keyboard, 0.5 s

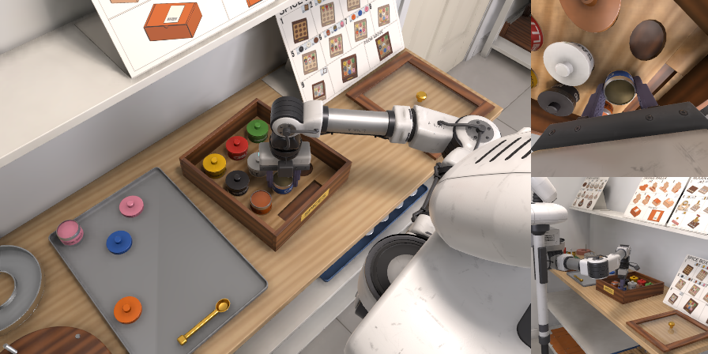R 47 928 642, -1 100 -1, 100 1 3, 49. Base. Camera 967, 1 82 58, 100 -1 0

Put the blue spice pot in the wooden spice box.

> f3 z15
